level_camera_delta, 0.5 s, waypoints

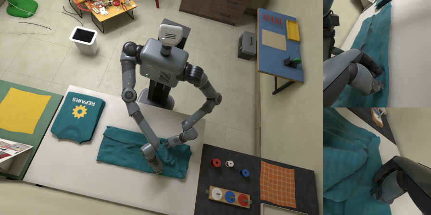R 131 1304 91, -7 99 -12, 73 -3 -68, 14, tips 17 32 123, 25 62 124, 6 63 124, -14 59 121. L 235 1304 264, -1 100 -2, 94 2 33, 15, tips 17 -33 123, 25 -65 125, 6 -63 124, -14 -58 121. Base. Camera 1324, 12 92 38, 99 -13 0

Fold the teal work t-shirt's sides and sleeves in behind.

R496467501501501498508t499494500i500505500m500504500r499509500 L500468497501497500522t500512500i501491500m500489500r499485500 B500500500
